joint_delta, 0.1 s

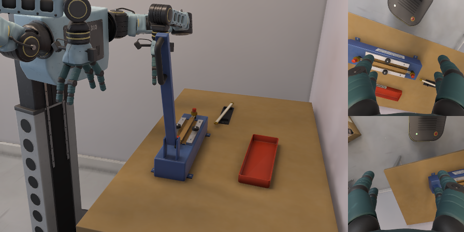R joints -2 120 23 132 -55 84 137, 330 -263 304, 0 0 -100, 0 100 0, 112, tips 19 -66 131, 19 66 131, -19 66 131, -19 -66 131. L joints 86 52 -70 134 -80 103 -156, 329 147 247, 0 0 -100, -52 85 0, 112, tips 19 66 131, 19 -66 131, -19 -66 131, -19 66 131. Torso joints 709. Base. Camera 1005 -995 640, -44 81 -38, 88 48 3

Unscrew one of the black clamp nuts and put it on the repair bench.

R501501502502502500502500 L500504501503501499500500 B527461473
